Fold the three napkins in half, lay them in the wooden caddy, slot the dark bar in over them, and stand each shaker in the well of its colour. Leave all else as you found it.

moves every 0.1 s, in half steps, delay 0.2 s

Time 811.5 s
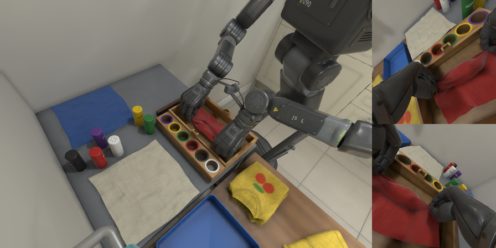C551 R519649377489599490425485436000t518547621i521560626m504551624r487550622l473551609e566608473 L547648344513598515576480562000t517454621i518441626m504447623r487449622l473447609e617575300

R501504503493500507500t497486503i500500499m500509501r500511500l500508500 L501500503492500509500t498512503i502499499m500492502r501493499l500492500
R501504503496500507500t496488503i500497499m500506501r500506500l500505500 L501500503494500506500t497512503i501500499m500493502r500494500l500494500
R501502503497500505500t497482502i500504499m500511501r500508500l500506500 L501498503497500505500t497517502i501493499m500491501r500491500l500493500
R500502504498500503500t497487502i500502500m500503500r500502500l500505500 L499498502497500505500t499506501i501497501m500495501r500496500l500496500
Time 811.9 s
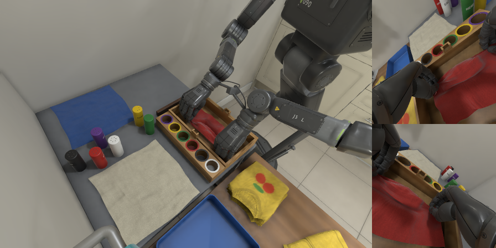C551 R519650376482597484426476437000t517544622i521559626m504554624r487556622l473556609e568609475 L547650343506599509577490563000t517457622i520442625m504444624r487444621l473442609e618577301

R500502504498500503500t498481501i500507500m500506500r500507500l500509500 L498496499t500506500i500494500m500490500r500493500l500493500
R500502504497500505500t498482501m500504500l500507500 L497494498495500504500i500495501m500489501r500496500
R499502502495500504500t499483501 L497490498494500506500i500494501m500489501e497494498
R499498502494502506500t500486501 L493486496493500507500m500489501
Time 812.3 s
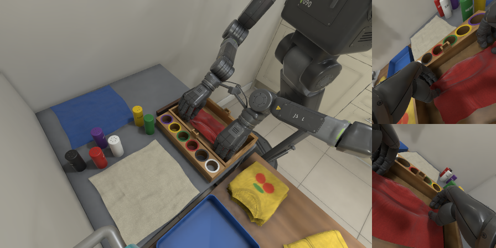C551 R518649376479596482427472437014t515534623i521562625m504563625r487563622l473564609e569610476 L547650344503600507577493563016t515470624i521438625m504439625r488436621l473435609e618578301

R497492501 L492478495494500506500i500498500m500491501
R497484501497500505500t500491502 L493474493495500504500i500501499m500492501
R496472500t500496501 L493468496m500495501
R499462502t501505501 L497460498i500501500m500497501
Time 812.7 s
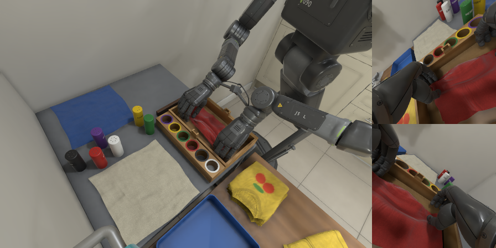C551 R518648376475595479428467439030t514521624i521566625m504566625r487567622l473568609e571610477 L547648344499600503577499563025t515473624i521432626m504432625r487433621l473432609e618577301

R504450505t501510500 L501450503m500499501
R510444511t501509500 L507444507500500500500m500504500
R513442513t500506499e485492512 L511444509m500506499
R515450514 L512450510
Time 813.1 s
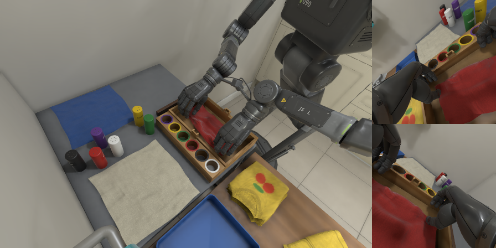C551 R518641376474594478428466439030t515521625i521566625m504566625r487567622l473568609e570610478 L546641343498600503577500563027t515473624i521433625m504427626r487433621l473432609e618575300

R511468509 L506468509
Lm500501500
L501498503
hold
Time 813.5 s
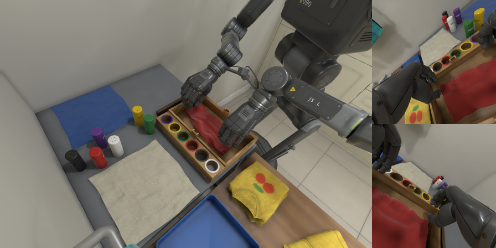C551 R520632378474594478429466439024t515527624i521566625m504566625r487567622l473568609e568609480 L548631344498600503577500563024t515473624i521434625m504433625r487433621l473432609e618572298

hold
B501499504
B504495514
B508490530
B512486545
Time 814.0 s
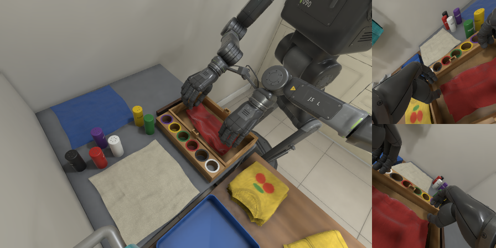C551 R520632378474594478429466439024t515527624i521566625m504566625r487567622l473568609e568609480 L548631344498600503577500564024t515473624i521434625m504433625r487433621l473432609e619572298

B515482556
B518479564
B519478570
B519478570
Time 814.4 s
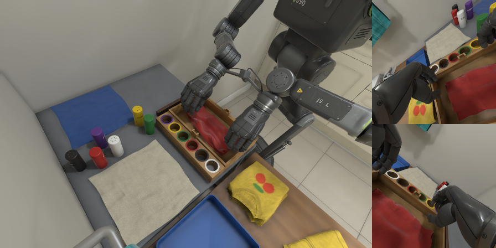C551 R520632369477594475437466430024t515527624i521566625m504566625r487567622l473568609e555609476 L553631339498600502569500573024t515473624i521434625m504433625r487433621l473432609e627572302

B519479568
B517481561
B514484551
B511487540
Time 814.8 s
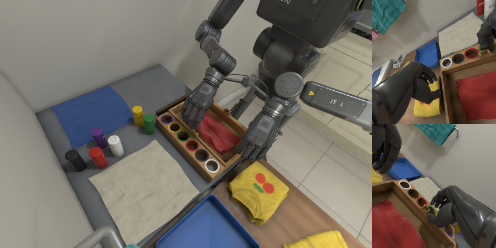C551 R523632354483594470453466419024t515527624i521566625m504566625r487567622l473568609e534609466 L560631332497600502552500586024t515473624i521434625m504433625r487433621l473432609e642572312

B507492526
hold
hold
hold
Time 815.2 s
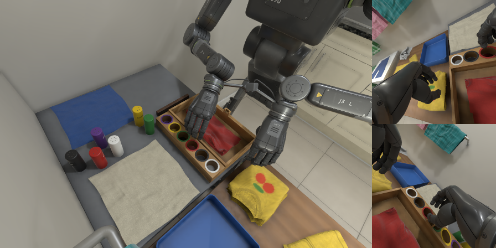C551 R525632345487594469464466413024t515527624i521566625m504566625r487567622l473568609e523609458 L565631328497600501541500591024t515473624i521434625m504433625r487433621l473432609e649572318

hold
hold
hold
R490488501501502498500t500499500i500501500m500501500r500501500l500501500 L490488496500502500500t500501500i500499500m500499500r500499500l500499500
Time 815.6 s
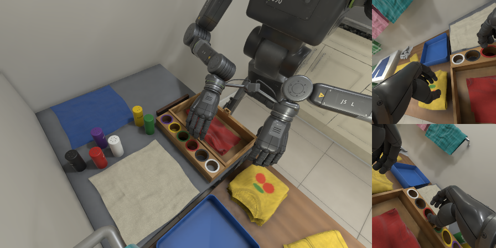C551 R526632345487594469464466413024t515527624i521566625m504566625r487567622l473568609e523609458 L567631328497600502540500591024t515473624i521434625m504433625r487433621l473432609e650572318

R485478498503504499500t500498500i500502500m500502500r500502500l500502500 L484478488500504500500t500502500i500498500m500498500r500498500l500498500
R477468495503506499500i500502500l500502500 L477470480500506500500
R472468492504508498500t500497500i500503500m500503500r500503500l500503500 L472468477500506500500t500503500i500497500m500498500r500497500l499497500
R465464492505510496500m500502500r500502500 L463462472500508500500t500502500i500498500m500498500
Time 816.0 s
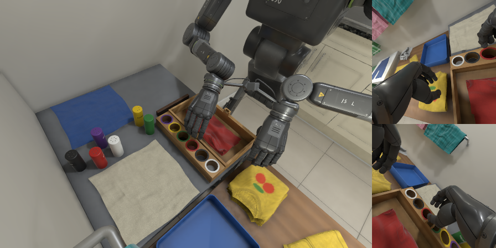C551 R525630345487594470463467413025t515527624i521567625m504567625r487568622l473569609e522608457 L565630327497600502542500591026t515474624i521433625m504433625r487432622l473431609e649571318

R462460490507510497500t500497500i500503500m500502500r500503500l500503500 L458460469500510500500t500503500i500498500m500497500r500497500l500497500
R455456488507512497500m500502500 L453458465500512500500i500498500
R452456486507512497500t500497500i500503500m500503500r500503500l500503500 L451456462499512502500t500503500i500497500m500498500r500498500l500497500
R446456484507514497500 L445456456499512502500m500498500r500498500e467474488
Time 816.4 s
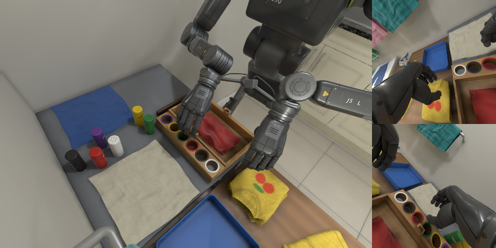C551 R518623343487596474457471415031t515524624i521570625m504570625r487571622l472572609e519606451 L558623321497600502547499588031t515476624i521430625m504430625r487429622l472428609e646568316

R444458483508514495500t500497500i500502500m500502500r500502500l500503500 L442458453498512499500t500503500i500498500m500497500r500497500l500497500
R444462481506516494500i500502500m500502500r500502500 L440462452498514499500i500498500
R440466478506516494500t501497500i500502500m500502500r500502500l500503500 L438466448499514502500t500502500i500498500m500498500r500498500l500498500
R439470480508516495500i500502500m500502500r500502500 L438470448499514502500t500502500i500498500m500498500r500498500l500498500
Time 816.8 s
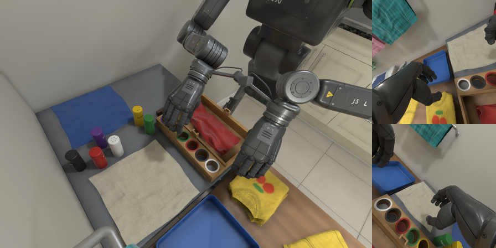C551 R508615339487597480448476418037t514521624i521573625m504573625r487574622l472576609e516600444 L547615312498600502554499584037t515479624i521427625m504427625r487426622l473424609e639564314

R436470478508516495500t500497500i500503500m500503500r500502500l500502500 L434472448499514502500t500503500i500498500m500498500r500498500l500497500
R439476477506514494500r500502500l500502500e481458459 L433474452499514502500i500498500m500498500r500498500
R440476476505514496500t500498500i500502500m500502500r500502500l500502500 L433478452499514502500t500502500i500498500m500498500r500498500l500498500
R440480478505514496500 L435480456497514501500e443482504
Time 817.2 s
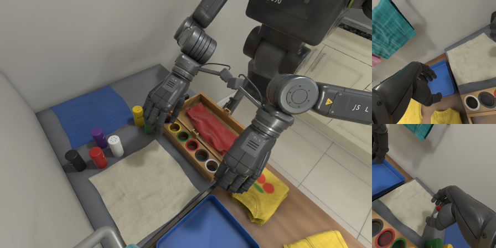C551 R496609335489598486439483423043t515518624i521576625m504576625r487576622l472578609e513594435 L534609301498600502562500578042t515482624i521424625m504424625r487424622l473421609e631561313

R442482479505514496500t500498500i500501500m500501500r500502500l500501500 L437482457497512501500t501502500i500498500m500498500r500498500l500499500
R445484479505512496500 L441484462499512502500m500499500
R451486480504510498500i500501500m500501500l500501500 L446488466499510502500m500499500l500499500
R455490481502510497500 L451490469498510503500t500501500
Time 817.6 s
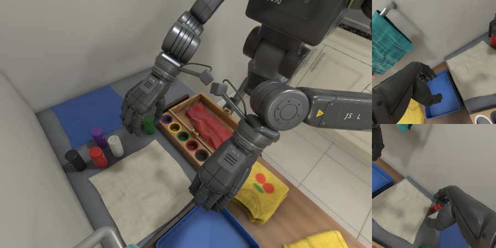C551 R484606330492599491431488429047t515516624i521578625m504578625r487578622l472580610e510586427 L521606292498600502569500572047t515484624i521422625m504422625r487422622l473420609e619558314

R460494484502508497500i500501500m500501500r500501500l500501500 L456494472497508501500i500499500
R468494487502508497500 L463494476497508501500
R475496491501506498500 L470494483499506502500
R485496498 L484496492
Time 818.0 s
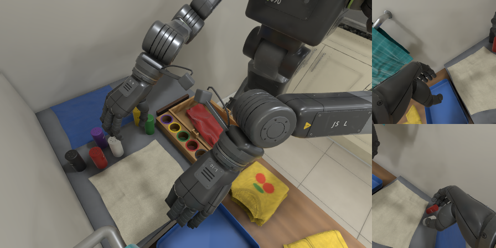C551 R474604326494600495426492433049t515515624i521579625m504579625r487579622l472581610e509578421 L511605284497600502574501567049t515485624i521421625m504421625r487421622l473419609e608556317

R494496501
hold
hold
hold
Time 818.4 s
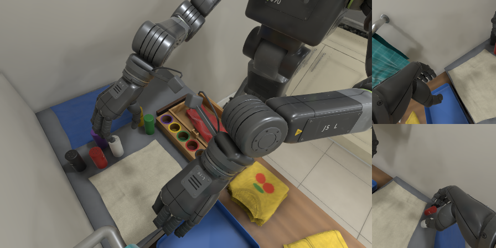C551 R471604324495600495424493435049t515515624i521579625m504579625r487580622l472582610e509575418 L507604282497600502576501565049t515485624i521421625m504421625r487421622l473419609e603556319

hold
R501500503 L501500503
R501508503e505506496 L501508503e495514504
R501520503e510522492 L501520503e493538507
R501534503e513540491 L502534504e492562512
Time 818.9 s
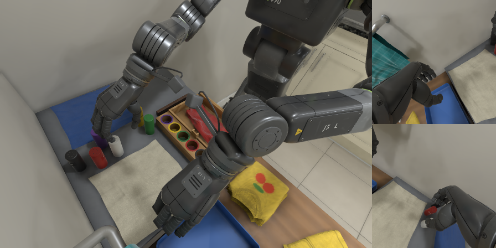C551 R471604324495600495424493435049t515515624i521579625m504579625r487580622l472582610e509575418 L507604282497600502576502565049t515485624i521421625m504421625r487421622l473419609e603556319

R501546503e513550491 L501546503e492572512
R501556503e514556493 L501556503e490576512
R501554503e512554493 L501552503e491570511
R501544503e507548493 L501542503e494560506
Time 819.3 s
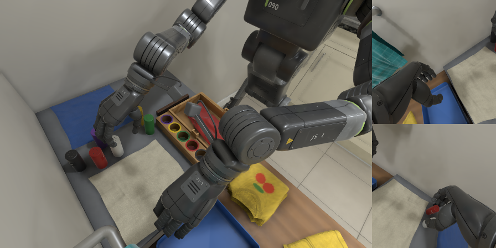C551 R471611324495600495424493435049t515515624i521579625m504579625r487580622l472582610e512582417 L507611282497600502576501565049t515485624i521421625m504421625r487421622l473419609e603566321

R501538503500500500500e504546493 L502538501e493554503
R501536503e502546494 L501536503e493554503
R501538503e502548494 L501540503e493556503
R501538503e502548494 L501540503e494556501
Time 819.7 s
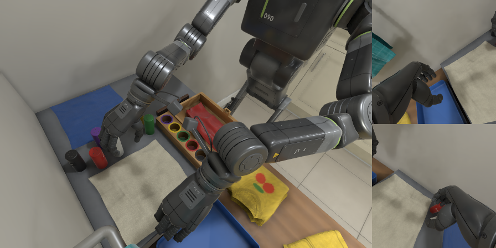C551 R471621324495600495424493435049t515515624i521579625m504579625r487580622l472582610e513593416 L507621282497600502576501565049t515485624i521421625m504421625r487421622l473419609e602579322

R501540503e503550492 L501540503e493556500
R502540501e503550492 L501536503e493556500
R502540501e503552492 L501538503e492560502
R501538503e503554492 L501538503e492562502
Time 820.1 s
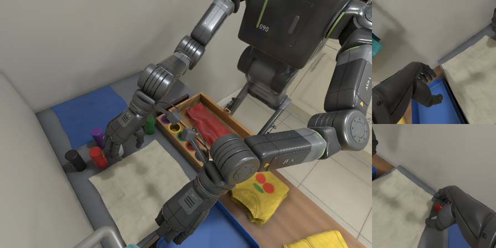C551 R471630324495600496424493435049t515515624i521579625m504579625r487580622l472582610e514603416 L507630282497600502576501565049t515485624i521421625m504421625r487421622l473419609e601591322

R500530504e504554490 L500532504e490562501
R501516503e505544489 L501516503e490552501
R501502503e504522490 Le491530504
hold
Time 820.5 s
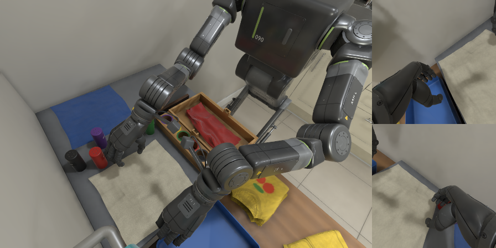C551 R471638324495600496424493435049t515515624i521579625m504579625r487580622l472582610e515614414 L507638282497600502576501565049t515485624i521421625m504421625r487421622l473419609e601603322

hold
hold
hold
R499506502
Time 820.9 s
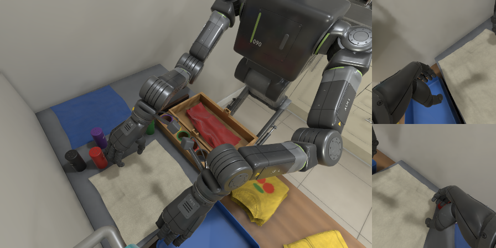C551 R471638324495600495424493435049t515515624i521579625m504579625r487580622l472582610e515617413 L507638282496600502576502565049t515485624i521421625m504421625r487421622l473419609e600607322

R499512502501500498500e492496502
R501518503502500497500e489494502
R499520502502500497500e486492503
R499524502502500497500e486492503
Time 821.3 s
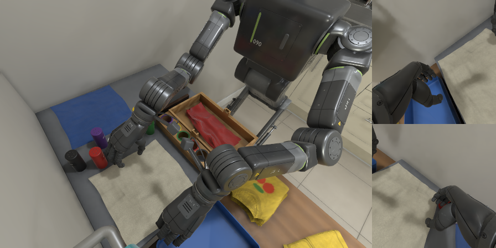C551 R471639324495600496424494435049t515515624i521579625m504579625r487580622l472582610e515617414 L507638282497600502576501565049t515485624i521421625m504421625r487421622l473419609e600607322

R498528503504502498500e482490505
R498528503e481492507
R498528503501500498500e483494508
R500528504e487498509
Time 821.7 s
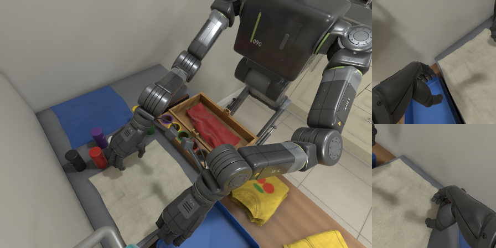C551 R470644324498600498424497435049t515515624i521579625m504579625r487580622l472582610e512616415 L507638282497600502576502565049t515485624i521421625m504421625r487421622l473419609e600607322

R501524503e491500506
R501520503e497502505
R500516504
R501510503
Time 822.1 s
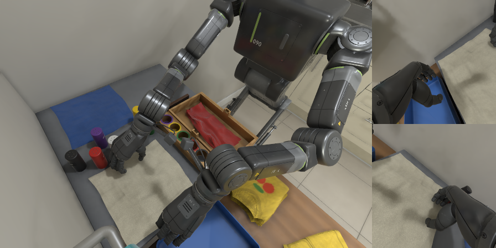C551 R470650324498600499424498435049t515515624i521579625m504579625r487580622l472582610e509616417 L507638282497600502576502565049t515485624i521421625m504421625r487421622l473419609e600607322

R501510503
R501508503
R501510503
hold
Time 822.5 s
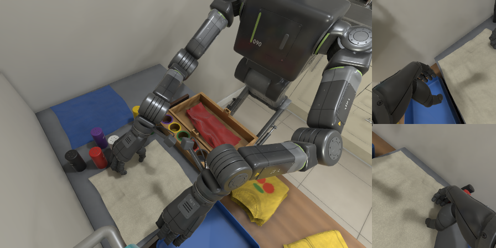C551 R470652324498600499424498435049t515514624i521579625m504579625r487580622l472582610e509616417 L507638282497600502576502565049t515485624i521421625m504421625r487421622l473419609e600607322

Rt501500501
hold
hold
R501512506t501503500i500498500m500499500r500495500l500496500
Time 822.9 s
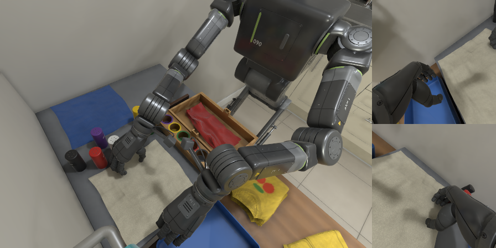C551 R470652324499600499424498435050t514514624i521579625m504579625r487580622l472582610e509616417 L507638282497600502576502565049t515485624i521421625m504421625r487421622l473419609e600607322

Rt501510499i499495500m500497500r500494500l500494500
Rt502518497i499491499m500495499
Rt503528494i499487498m500492498r500496500l500496500
Rt503521497i500492499m500494499r500496500l500497500
Rt501495501i501506501m500502501r500503500l500503500
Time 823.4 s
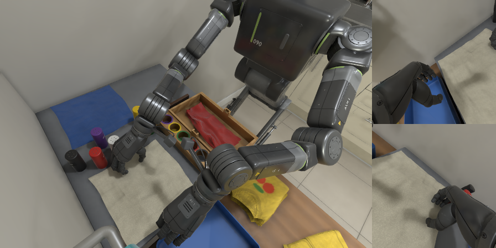C551 R471652324499600499424499435044t514516624i521574625m504576625r487575622l472576610e509616417 L507638282497600502576502565049t515485624i521421625m504421625r487421622l473419609e600607322

Rt500485503m500503502r500503500l501503500
Rt499484503i501512502m500505502
Rt499485502i500508501m500504501
Rt499485502i500506501
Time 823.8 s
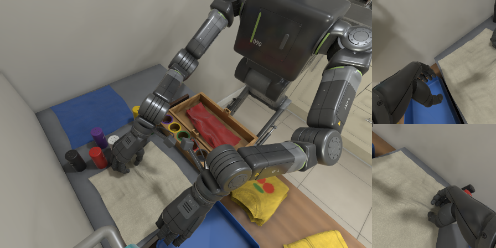C551 R470653324498600498424498435026t516530622i521570625m504572625r487575622l472577610e509616417 L507638282497600502576501565049t515485624i521421625m504421625r487421622l473419609e600607322

Ri500502501m500501501r500498500l500498500
Rt498485503
Rt499493502i500499500r500497500l500497500
Rt500504500i500495499m500498499r500495500l500495500
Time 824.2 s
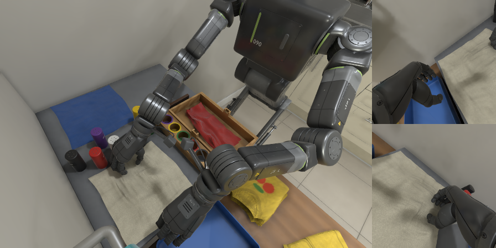C551 R470652324498600498424497435034t516526623i521575626m504574626r487574622l473576610e509616417 L507638282497600502576502565049t515485624i521421625m504421625r487421622l473419609e600607322

Rt500512497i500490498m500495498r500495500l500495500
Rt500512497i500491498m500495498
Rt501513497i500493499m500495499r500498500l500498500
Rt501510498r500498500l500498500
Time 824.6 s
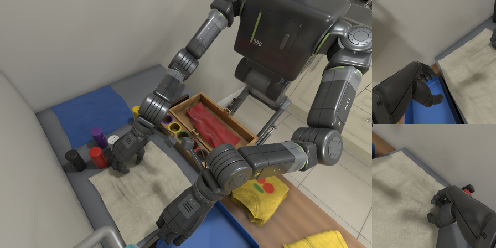C551 R470653324499600499424498435025t516529623i521568625m504571624r487569622l473571610e509616417 L507638282496600502576502565049t515485624i521421625m504421625r487421622l473419609e600607322

Rt501514496i500495499m500496500r500498500l500497500
Rt500507498r500496500l500496500
Rt500501500i500499500
Rt499495502i500501501r500497500l500497500
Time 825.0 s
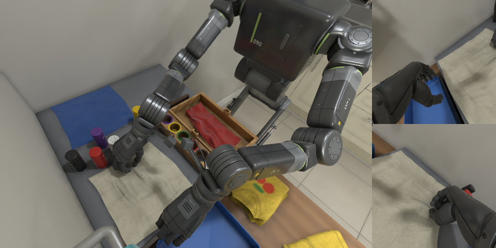C551 R470653324498600498424498435007t516542620i521562623m504566624r487566622l473568610e509616417 L507638282497600502576501565049t515485624i521421625m504421625r487421622l473419609e600607322

Rt499493503i500502501m500500501r500498500
Rt499493502i500503501
Rt500497501i500501501r500499500
Rl500499500
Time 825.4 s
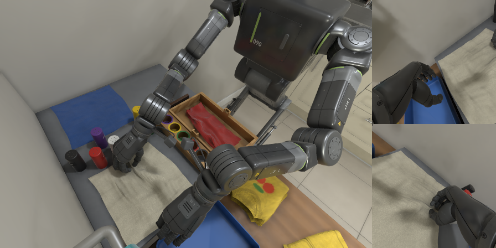C551 R470653324498600498424497435011t516538622i521562624m504566624r487562622l472564610e509616417 L507638282497600502576502565049t515485624i521421625m504421625r487421622l473419609e600607322

Rt500503500i500499500m500498500
Rt501509497i500496499m500496499r500499500
Rt502517493i499491497m500494498
Rt502515494m500494499r500498500l500499500
Rt502513494i499489497m500495499
R503506507500500500500t501510496l500498500 L501496503
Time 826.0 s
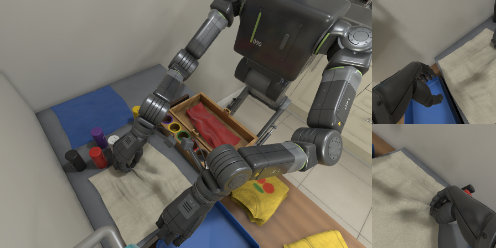C551 R470653324498600498424497435000t517548618i521560623m504561623r487561622l472563610e509616417 L507638282497600502576501565049t515485624i521421625m504421625r487421622l473419609e600607322

Rt502512494i500487496m500496499r500498500l500498500
Rt501511495r500498500l500497500
R501506506t502513494i499485495m501495499r500497500
Rt501513493i499484495l500498500
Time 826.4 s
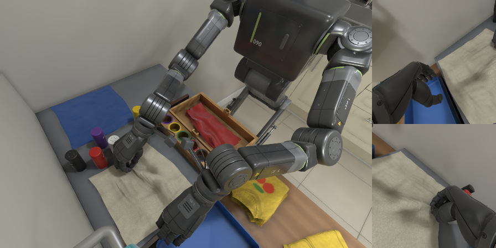C551 R470653324497600497424496435000t517551618i521561624m504558623r487559622l472561610e509617418 L507638282497600502576502565049t515485624i521421625m504421625r487421622l473419609e600607322

Rt502514492m500495498r500498500l500498500
R501506506t502515492i499483494m500494498r500498500
R503506507500500500500t502516492l500498500
Rt502516491i499482493
R501506506t502517491m500494498r500499500
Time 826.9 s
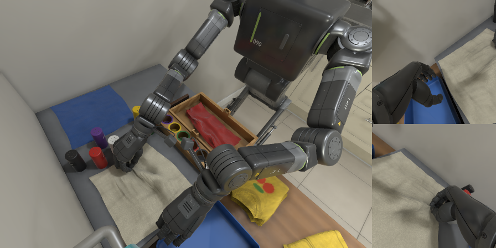C551 R470653324497600497424496435000t517551619i521560625m504556624r487556622l472558610e509617418 L507638282497600502576502565049t515485624i521421625m504421625r487421622l473419609e600607322

Rl500499500
Rr500499500
Ri499481493m501493497r500499500
Rt502517490r500499500l501499500
Rr500499500
Rt501518490
Rr500499500
R505504503501500503500l500499500 L498500503
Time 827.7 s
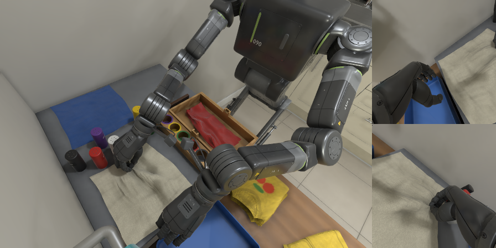C551 R470653324497600497424495435000t518551619i522560625m505556624r487553622l473555610e509617418 L507638282497600502576502565049t515485624i521421625m504421625r487421622l473419609e600607322

R505500503497500505500 L494502506498500499500m500499500r500499500l500499500
R505496503495500508500m500493497 L493506507
R503492502491500511500t501519490 L491506511
R503490502489500514500i497481492 L490508512498500499500
R503490502486500515500m500493496r500499500 L487510513t500501500
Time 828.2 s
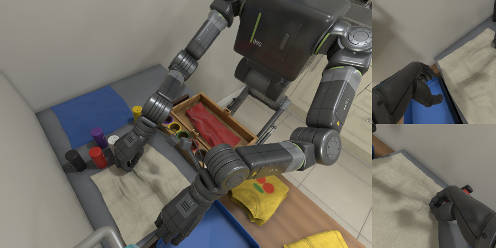C551 R470652324493600495424491435000t518551620i523559626m504556624r487553622l473554610e509619419 L506639282497600501576502565050t515485624i521421625m504420625r487420622l473418609e599607323

R503494502486500515500i498480492m500492496l500499500 L487512513498500499500
R503494502485500516500 L486512515498500499500
R503496502486500517500 L484512518
R503496502488500516500 L483512520498500499500i500499500r500499500
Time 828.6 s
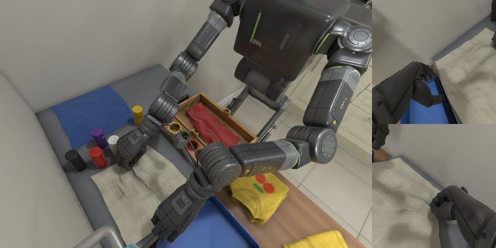C551 R470651324484598486426479437000t516552620i521560626m503555624r487552622l473554610e510623423 L503641284498600500576502565050t515486624i521421625m504420625r487420622l473418609e597608324

R502496504489500514500 L484512518
R502498504489500514500 L484514518498500499500
R502498504491500511500 L489516514
R503498502493500507500t503518489 L492516512
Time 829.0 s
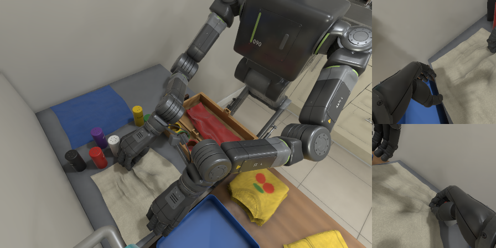C551 R470650324473594478429465439000t516552620i522558626m503556625r487552622l473553610e511627427 L500644287498600499576502565051t515486624i521420625m504420625r487419622l473418609e594608327

R502498501495500504500 L495516508
L496516507
R501498503 L500516504
L501516503
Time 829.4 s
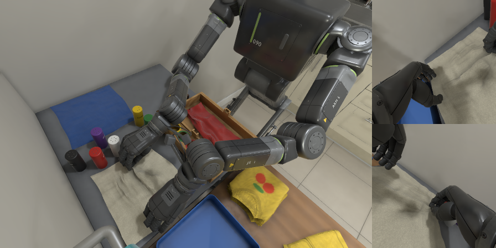C551 R471650323468591473431458441000t516552619i522558626m503556625r487552622l473553610e512629429 L498648290499600499576502565051t515486624i521420625m504420625r487419622l473418609e592609328

L501512503
L501510503
L501508503
L501508503
